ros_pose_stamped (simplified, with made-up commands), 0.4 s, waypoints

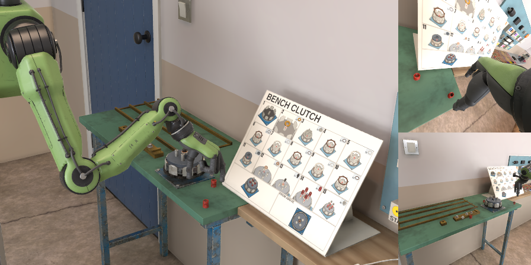R 482 -320 101, 1 -1 -100, 79 -61 2, 54, tips 16 -1 125, 15 93 126, 7 43 74, -10 40 66. Base. Camera -138 -1597 844, 39 83 -40, 91 -42 1
pose: {position: {x: 0.4822, y: -0.3202, z: 0.1006}, orientation: {x: 0.897, y: 0.443, z: 0.003, w: 0.007}}
gripper: {position: 0.0535}
thumb: {thumb_x: 0.0157, thumb_y: -0.0005, thumb_z: 0.1248}
index: {index_x: 0.0152, index_y: 0.0927, index_z: 0.1256}
middle: {middle_x: 0.0065, middle_y: 0.0433, middle_z: 0.0739}
ring: {ring_x: -0.0101, ring_y: 0.0402, ring_z: 0.0656}
base: {forward: 0.0000, left: 0.0000, turn_left: 0.000}

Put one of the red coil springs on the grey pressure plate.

pose: {position: {x: 0.4824, y: -0.3194, z: 0.0564}, orientation: {x: 0.884, y: 0.468, z: 0.002, w: 0.007}}
gripper: {position: 0.0276}
thumb: {thumb_x: 0.0156, thumb_y: 0.0179, thumb_z: 0.1245}
index: {index_x: 0.0152, index_y: 0.0740, index_z: 0.1253}
middle: {middle_x: 0.0065, middle_y: 0.0437, middle_z: 0.0734}
ring: {ring_x: -0.0101, ring_y: 0.0402, ring_z: 0.0657}
